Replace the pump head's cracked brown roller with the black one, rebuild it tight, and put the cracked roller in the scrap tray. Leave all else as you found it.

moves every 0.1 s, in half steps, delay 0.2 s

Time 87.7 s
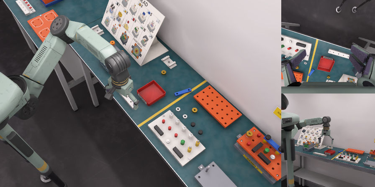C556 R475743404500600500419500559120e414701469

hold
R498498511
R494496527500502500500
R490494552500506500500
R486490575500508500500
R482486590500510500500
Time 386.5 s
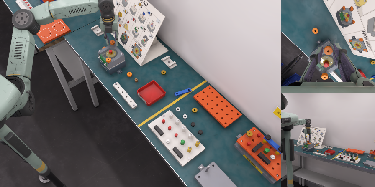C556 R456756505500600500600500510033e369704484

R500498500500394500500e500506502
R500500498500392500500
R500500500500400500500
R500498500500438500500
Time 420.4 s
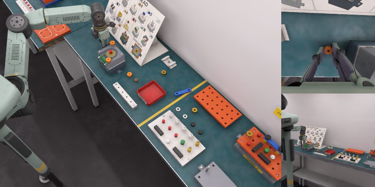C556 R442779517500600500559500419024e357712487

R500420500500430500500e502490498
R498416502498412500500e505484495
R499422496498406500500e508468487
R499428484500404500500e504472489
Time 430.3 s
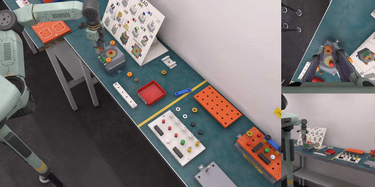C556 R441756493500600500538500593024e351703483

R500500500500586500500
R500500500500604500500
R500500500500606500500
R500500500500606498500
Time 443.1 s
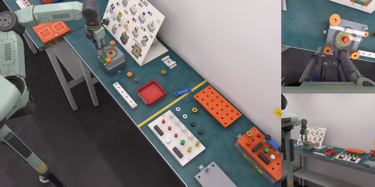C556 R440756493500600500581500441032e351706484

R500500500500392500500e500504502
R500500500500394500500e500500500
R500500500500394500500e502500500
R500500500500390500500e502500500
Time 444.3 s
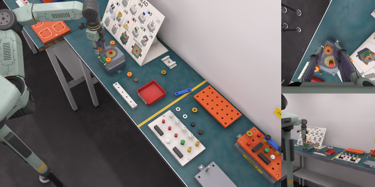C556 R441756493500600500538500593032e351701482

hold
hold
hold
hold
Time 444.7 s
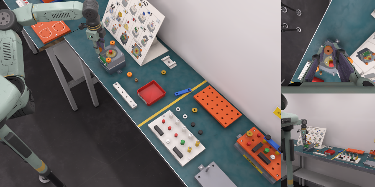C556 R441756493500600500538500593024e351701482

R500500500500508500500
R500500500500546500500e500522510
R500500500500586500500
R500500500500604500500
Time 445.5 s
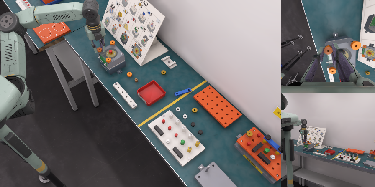C556 R440757493500600500594500533023e351708485

R502500500500608500500e503516506
R502500500500606500500e500504502
R502500500500606500500
R502500500500608500500e500494498
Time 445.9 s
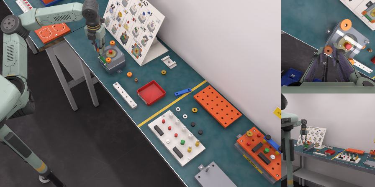C556 R440757493500600500588500453023e352714487

R502500500500608500500
R502500498500606500500
R502500498500606500500e500494498
R502500498500608500500
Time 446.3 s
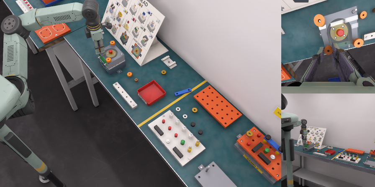C556 R440757493500600500526500403023e352714487

R502500498500610500500e500500500
R502500498498610500500e500492498
R502500498500606500500
R501500496500606500500e500500500
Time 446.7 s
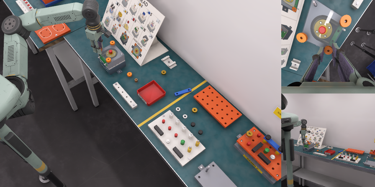C556 R440757494500600500446500416023e352715487

R499500496498606500500e500494498
R499500496498608500500
R499500496500608500500e500494498
R499500496500608500500e500492498
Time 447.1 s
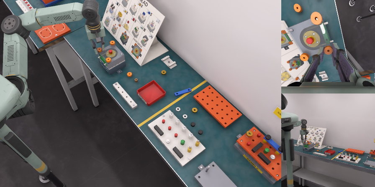C556 R441757493500600500402500481023e352714487

R500500498498606500500e502504502
R498500498498608500500e500494498
R498500498500600500500
R498500498500560500500
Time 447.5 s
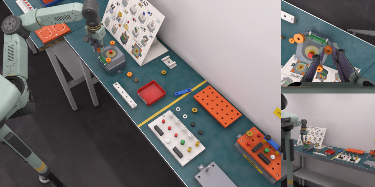C556 R441757493500600500419500559023e352715487

R498500498500520500500
hold
hold
R498500498500500502510
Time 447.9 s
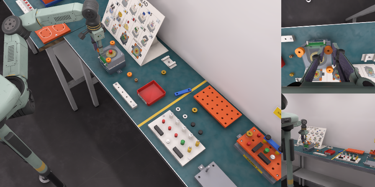C556 R441757493501600500447500585023e352715487

R498500498500500502509
hold
hold
R500500500500474500500
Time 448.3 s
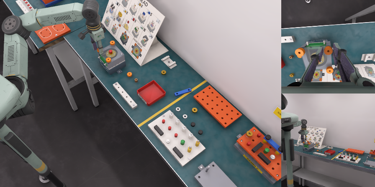C556 R440757493500600500447500585032e352715487

R500500500500432500500
R500500500500404500500
R500500502500392500500e494464487
R500500500500392498500
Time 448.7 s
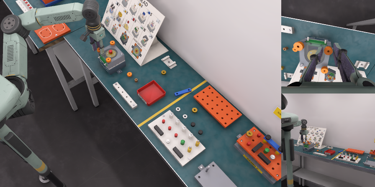C556 R440757493500600500422500562032e352714487

R500498500500392498500
R500498500500392500500e499488496
R500500500500394500500e502498500
R500502500500394500500e500498498
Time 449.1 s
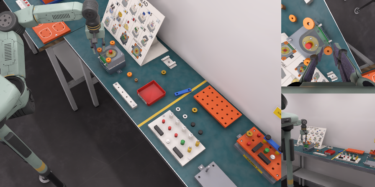C556 R440757493500600500401500484032e351706484

R500500500500392500500e500500500
R500498500500394500500
R500500500500394500500e500504502
R500500500500394500500
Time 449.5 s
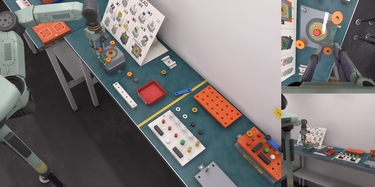C556 R440757493500600500444500417032e351706484

R502502500500392500500e501510504
R500500500500394500500
R500500500500392500500e498502500
R500498500500394500500e500502500
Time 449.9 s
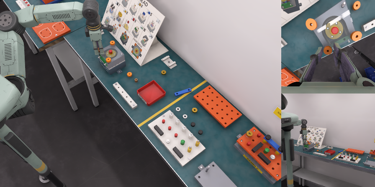C556 R441757493500600500522500402032e351706484

R500500500500392500500e500502500
R500500502500392500500e500502502
R500500500500394500500e500494498
R500500500500394500500e500502500
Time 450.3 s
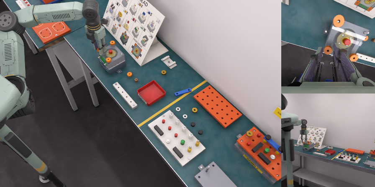C556 R440757493500600500587500450032e351706484

R500500500500394500500
R500500500500394500500e500502502
R500500500500392500500e500502502
R500502500500392500500e500500500
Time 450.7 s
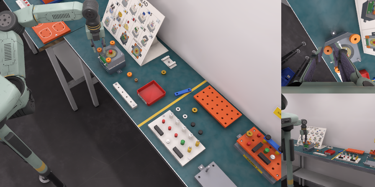C556 R440757493500600500596500528032e351705483

R500500500500392500500e502500500
R500498500500418500500
R500500500500462500500
R500500500500490500500
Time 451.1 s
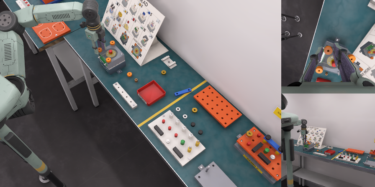C556 R441757493500600500547500588032e351705484

hold
hold
R500500500500502500482
hold
hold
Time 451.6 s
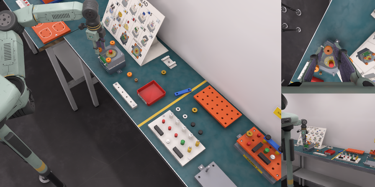C556 R441757493500600500538500593032e351704483

hold
hold
hold
hold
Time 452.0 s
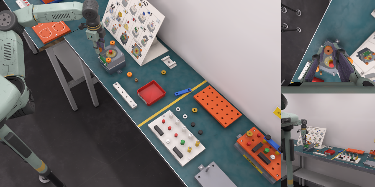C556 R441757493500600500538500592024e351704483

hold
R500500500500524500500
R500500500500566500500e502526512
R500500500500598500500
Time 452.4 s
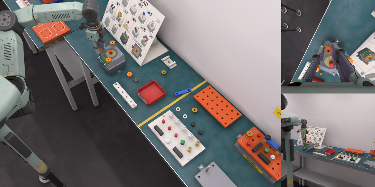C556 R441757493500600500538500592023e351704483

R500500500500608500500
R500500500500608500500
R500500500500608500500
R500500500500610500500
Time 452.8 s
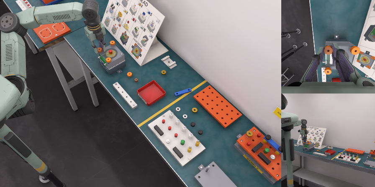C556 R440757493500600500586500551023e351710486

R502500500500608500500e502506502
R502500500500608500500
R502500500500606500500e500494498
R502500500500608500500e500492498
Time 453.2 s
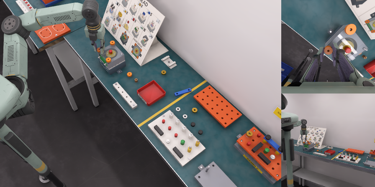C556 R440757493500600500596500471023e352715487

R502500500500606500500
R502500498500610500500e500500500
R502500498500610500500e500494498
R502500498500608500500
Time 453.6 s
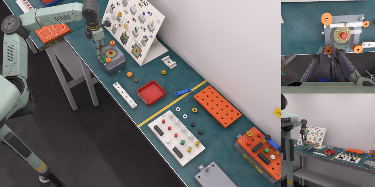C556 R440757493500600500546500411023e352715487

R502500498500606500500e500496498
R502500498500606500500
R502500498500606500500e500500500
R499500496500606500500e497488496
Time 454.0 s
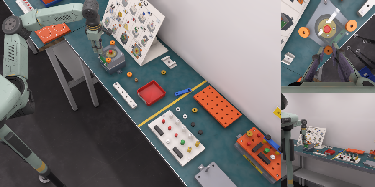C556 R440757494500600500465500406023e352715487

R499500496500610500500
R499500496500608500500e500500500
R499500496498608500500e498496498
R500500498498608500500
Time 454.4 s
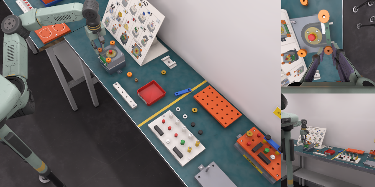C556 R441757493500600500408500461023e352715487

R498500498500610500500e498496498
R498500498500608500500
R500500500500610500500e507512505
R502500500500586500500
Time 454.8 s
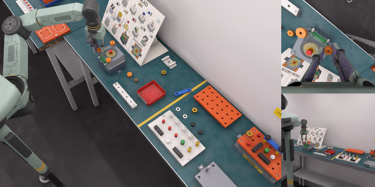C556 R440757493500600500408500540024e352715487

R502500500500542500500
hold
hold
R502500500500504498512
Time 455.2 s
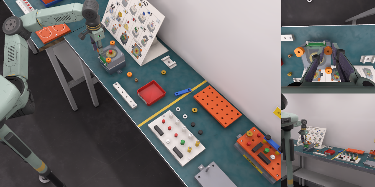C556 R440757493500600500444500583024e353717488

hold
R502500500500504500500
hold
hold
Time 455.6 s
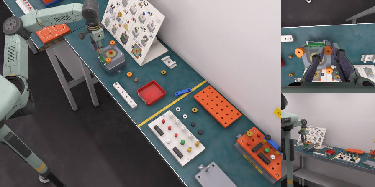C556 R440757493500600500446500584027e353717488

hold
R500498500
R500484500
R502466500500496500500
R506454497500470500500
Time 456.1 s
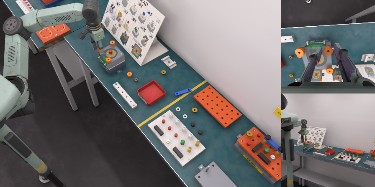C556 R440757493500600500447500585036e353717488

R515450492500442500500
R533466480500422500500
R550486470500410500500
R561496464500404500500
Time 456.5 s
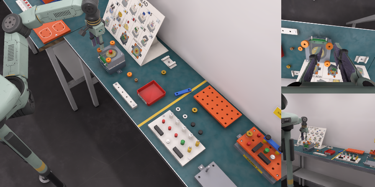C556 R442748492500600500429500570036e355711486

R563498461500406500500
R565500461502406500500e559484490
R563502463502406500500e558492493
R557506466500406498500e554500495
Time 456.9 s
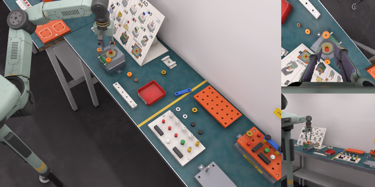C556 R455746485499600500400499507036e366702484

R552510469500406498500e550506496
R546520472500406498500e544506495
R543526475500406498500e538516500
R535534478500404500500e532514499
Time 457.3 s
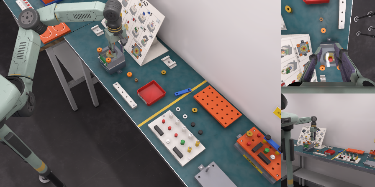C556 R468747477499600500421500439036e379702482

R528542483500404500500e524510498
R520548487502406500500e517524505
R515556490500406500500e511528508
R509560494500410498500
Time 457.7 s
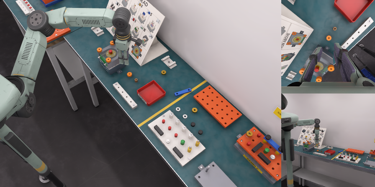C556 R476754472499600500481500402036e387704482

R504556497500420498500
R500544500500446500500
R500528500500472500500
R500514500500488500500
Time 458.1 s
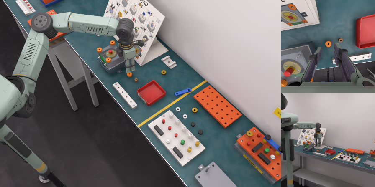C556 R478767471500600500547500412036e388708483

hold
R500502500
hold
hold
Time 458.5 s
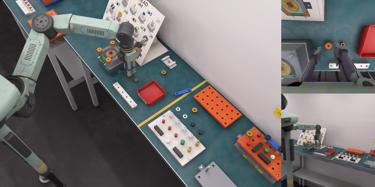C556 R478771471500600500559500419036e388709483

hold
R502512500500500500503
R504526499
R502534500
R500534498
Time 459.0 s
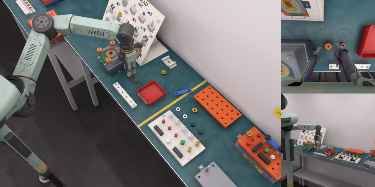C556 R478773471500600500559500419039e389710483

R500528500
R500520500
R500510500
hold
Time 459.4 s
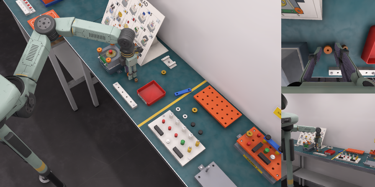C556 R478780471499600500559500419039e389713484

hold
R500500500500500500483
hold
hold
hold
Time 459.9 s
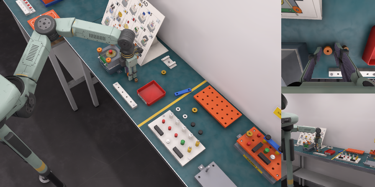C556 R478781471500600500559500419036e389713484

hold
hold
R500496500
R500484500
R500466500500494498500
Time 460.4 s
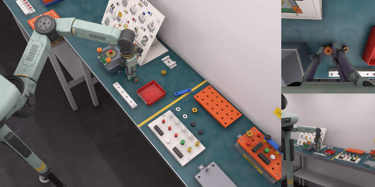C556 R478781471500600500559500419024e389713484

R500446500500470498500
R500430500500444500500e499482494
R500426500500426502500e503488493
R500428502500412502500e505488493
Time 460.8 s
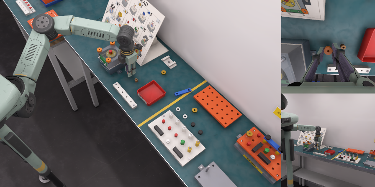C556 R478773471501600500567499426024e388709483

R498428502500406500500e502474489
R497434507500408500500e498466486
R489446520500406502500e495484495
R483462533500406502500e486488498
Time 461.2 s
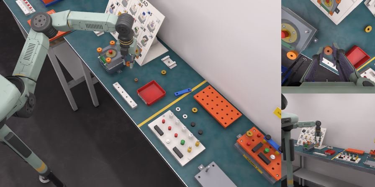C556 R478757471500600500598500479024e389706482

R475478549500406500500e473482498
R469490558500408500500e469502509
R470504555500412500500e472514513
R475518549500418500500
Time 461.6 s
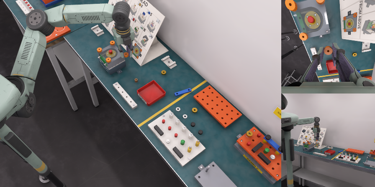C556 R474748478500600500587500549024e385701481

R486522527500446500500
R495520507500476500500
R500514500
R500506500
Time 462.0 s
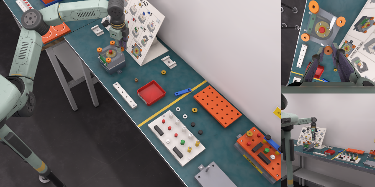C556 R469751488500600500547500588024e380703482

R500502500500500500500
hold
hold
hold
R500504500500500500495
